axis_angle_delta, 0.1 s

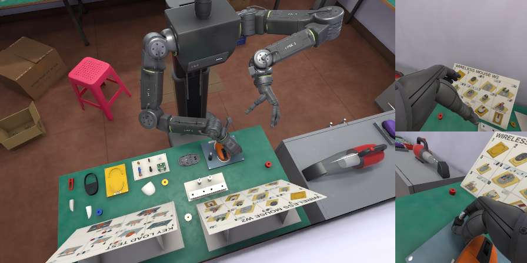R 462 25 47, -9 38 -92, 96 29 2, 6, tips 14 26 104, 14 52 105, 6 38 52, -8 36 47, -18 35 43. L 502 36 370, 42 -62 -66, -85 -53 -5, 81, tips 13 10 103, 18 -89 104, 3 -89 105, -11 -90 102, -24 -88 86. Base. Camera 823 -335 1028, -46 19 -87, 37 93 0

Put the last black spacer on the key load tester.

right position: 0.0 0.0 -0.5; rotation: -0.45 -0.42 -0.79 0.1; gripper: 0.0; thumb: 0.2 1.6 -0.5; index: 0.2 -1.7 -0.6; middle: 0.0 0.0 0.0; ring: 0.0 -0.1 0.1; little: 0.0 0.0 0.0
left position: 0.0 0.0 0.0
